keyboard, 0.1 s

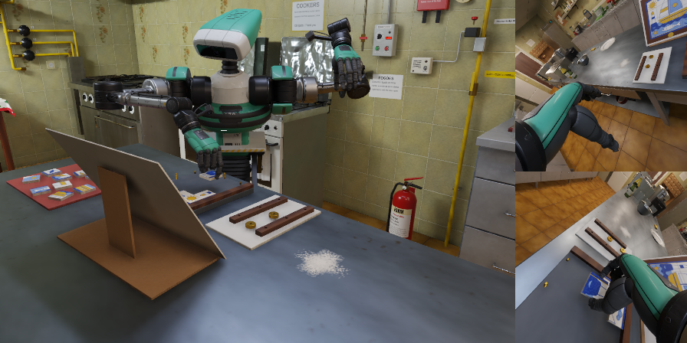R -144 392 1091, 2 100 0, 74 -1 -67, 31, tips 16 13 125, 15 73 125, 6 45 63, -10 42 56, -22 42 51. L 264 161 1255, 1 99 -16, -3 16 99, 96, tips 15 12 123, 21 -106 124, 4 -106 125, -13 -107 122, -28 -104 102. Base. Camera 468, 0 34 94, 100 1 0

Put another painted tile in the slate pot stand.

R> d1 f2 s1 x15
